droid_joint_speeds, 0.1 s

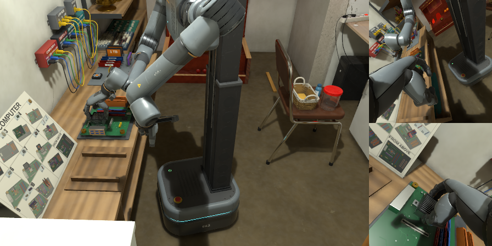R joints 24 10 -66 86 -13 -84 89, 489 52 60, 2 0 -100, 96 -26 2, 50, tips 16 14 123, 27 80 125, 6 80 124, -14 43 56. L joints 9 114 -49 122 147 -44 -110, 289 381 156, 0 0 -100, 1 100 0, 16, tips 17 -24 108, 26 -69 109, 6 -44 75, -13 -40 66. Torso joints 763. Base. Camera 366 1248 872, -18 -78 -60, -97 23 0

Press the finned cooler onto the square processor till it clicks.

[0.00, -0.01, -0.01, -0.01, 0.00, 0.00, 0.01, 0.48, -0.005, -0.073, 0.006, 0.000, 0.043, 0.001, 0.000, 0.037, 0.006, 0.000, 0.000, 0.000, 0.00, -0.01, 0.00, -0.01, 0.00, -0.01, 0.00, 0.83, 0.000, 0.000, 0.000, 0.000, 0.000, 0.000, 0.000, 0.000, 0.000, 0.000, 0.000, 0.000, 0.000, 0.000, 0.000, 0.00]
